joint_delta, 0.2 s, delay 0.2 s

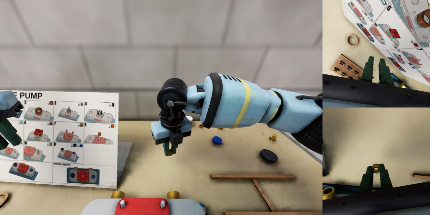R joints 133 17 -90 95 -81 92 -121, 498 -30 81, 2 0 -100, 33 -95 1, 16. L joints 148 70 -87 109 106 -110 -108, 441 386 186, 1 0 -100, 50 -87 0, 14. Torso joints 305. Base. Camera 235 0 409, 86 0 -51, 0 -100 0

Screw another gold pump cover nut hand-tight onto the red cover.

R518424549557538523369484 B500500500
